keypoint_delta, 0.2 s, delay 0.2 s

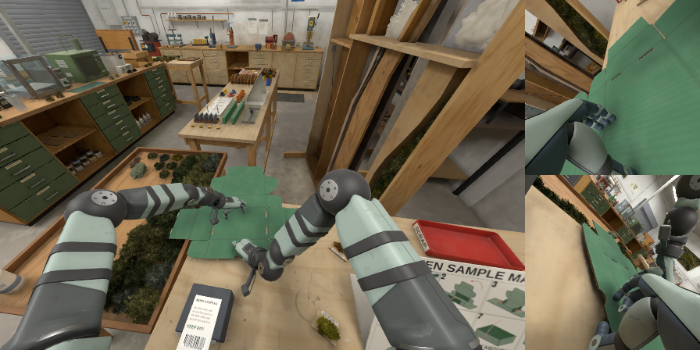R -76 662 276, -15 97 18, -65 -24 72, 22, tips 14 15 90, 14 64 91, 5 37 63, -8 34 56. L -118 651 448, 1 100 3, -87 2 -49, 67, tips 5 1 103, 17 -77 106, 3 -80 105, -10 -82 102. Base. Head 0 43. Camera 665, 0 68 73, 100 0 0

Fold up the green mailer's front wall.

R500490518504500496498498502t499500501i499500500m500500500r500500500 L497523496494499491501503496t508500501i501497500m500501500r500500500 B500500500
